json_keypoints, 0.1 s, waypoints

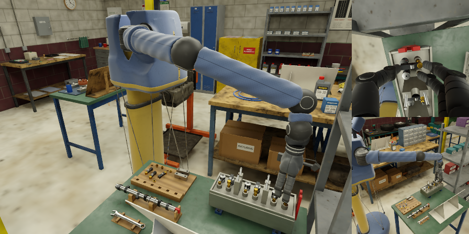R 1003 -314 143, 0 0 -100, 1 -100 0, 46, tips 0 -34 177, 15 38 178, -15 29 177. Camera 1124 -1098 763, -59 70 -41, 77 64 -2
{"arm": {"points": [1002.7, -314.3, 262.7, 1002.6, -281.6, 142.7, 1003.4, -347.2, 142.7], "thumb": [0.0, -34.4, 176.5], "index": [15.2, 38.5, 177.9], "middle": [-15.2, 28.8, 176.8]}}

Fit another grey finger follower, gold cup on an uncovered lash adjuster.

{"arm": {"points": [1002.5, -314.5, 256.7, 1002.6, -289.3, 136.8, 1003.0, -339.6, 136.7], "thumb": [0.0, -27.8, 174.6], "index": [15.2, 29.2, 176.0], "middle": [-15.2, 29.2, 176.7]}}
